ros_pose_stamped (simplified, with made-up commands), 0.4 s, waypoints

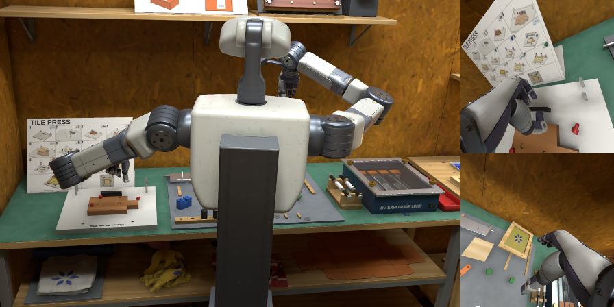R 612 -125 406, 0 0 -100, 100 0 0, 96, tips 15 -12 123, 21 106 124, 4 106 125, -13 107 122, -28 104 102. L 534 477 89, 1 0 -100, -77 -64 -1, 17, tips 17 -23 106, 18 -67 108, 6 -44 75, -10 -40 66, -21 -39 59. Base. Camera -1159 13 869, 93 3 -36, 4 -100 4
right_pose: {position: {x: 0.6121, y: -0.1249, z: 0.4056}, orientation: {x: -0.707, y: -0.707, z: 0.000, w: 0.000}}
right_gripper: {position: 0.0960}
right_thumb: {thumb_x: 0.0149, thumb_y: -0.0120, thumb_z: 0.1231}
right_index: {index_x: 0.0211, index_y: 0.1056, index_z: 0.1242}
right_middle: {middle_x: 0.0039, middle_y: 0.1063, middle_z: 0.1253}
right_ring: {ring_x: -0.0125, ring_y: 0.1067, ring_z: 0.1216}
right_little: {little_x: -0.0282, little_y: 0.1043, little_z: 0.1022}
left_pose: {position: {x: 0.5345, y: 0.4766, z: 0.0886}, orientation: {x: -0.906, y: 0.424, z: -0.003, w: 0.003}}
left_gripper: {position: 0.0171}
left_thumb: {thumb_x: 0.0171, thumb_y: -0.0233, thumb_z: 0.1060}
left_index: {index_x: 0.0175, index_y: -0.0673, index_z: 0.1076}
left_middle: {middle_x: 0.0065, middle_y: -0.0436, middle_z: 0.0747}
left_ring: {ring_x: -0.0099, ring_y: -0.0403, ring_z: 0.0657}
left_little: {little_x: -0.0215, little_y: -0.0391, little_z: 0.0594}
base: {forward: 0.0000, left: 0.0000, turn_left: 0.000}

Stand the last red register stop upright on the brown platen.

right_pose: {position: {x: 0.6125, y: -0.1248, z: 0.4057}, orientation: {x: -0.707, y: -0.707, z: 0.000, w: 0.000}}
left_pose: {position: {x: 0.5140, y: 0.4254, z: 0.0622}, orientation: {x: -0.971, y: 0.239, z: 0.000, w: 0.001}}
left_gripper: {position: 0.0145}
left_thumb: {thumb_x: 0.0170, thumb_y: -0.0269, thumb_z: 0.1057}
left_index: {index_x: 0.0172, index_y: -0.0649, index_z: 0.1072}
left_middle: {middle_x: 0.0065, middle_y: -0.0435, middle_z: 0.0736}
left_ring: {ring_x: -0.0099, ring_y: -0.0410, ring_z: 0.0653}
left_little: {little_x: -0.0206, little_y: -0.0388, little_z: 0.0589}
base: {forward: 0.0000, left: -0.0001, turn_left: 0.000}
